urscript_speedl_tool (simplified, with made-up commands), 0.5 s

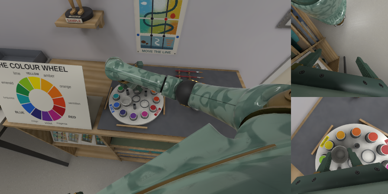R -46 543 448, 34 89 31, 67 0 -74, 51. L -327 721 -56, -3 99 10, -77 4 -63, 110. Base. Head -30 55. Camera 1427, 0 82 57, 100 0 0

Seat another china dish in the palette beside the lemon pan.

right: speedl(in_tool([-0.007, 0.003, 0.021, 0.00, 0.00, 0.00]), a=5)
right: rq_move(161)
left: speedl(in_tool([0.000, 0.000, 0.000, 0.00, 0.00, 0.00]), a=5)
left: rq_move(0)
set_base([0.000, 0.000, 0.000])
set_head([0.00, 0.00])
